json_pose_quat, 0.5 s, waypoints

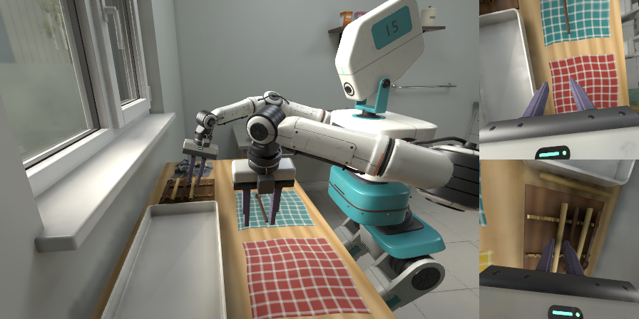R 673 -139 51, 26 1 -97, 97 2 26, 22. L 474 270 132, 0 -26 -97, -100 -1 0, 52. Base. Camera 561 803 485, -7 -94 -34, -100 8 -1
{"right": {"position": [0.673, -0.139, 0.051], "rotation": [0.091, 0.695, 0.707, 0.093], "gripper": 0.022}, "left": {"position": [0.474, 0.270, 0.132], "rotation": [0.092, 0.705, -0.697, 0.093], "gripper": 0.052}, "base": [0.000, 0.000, 0.000]}

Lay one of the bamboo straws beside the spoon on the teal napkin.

{"right": {"position": [0.678, -0.140, 0.032]}}
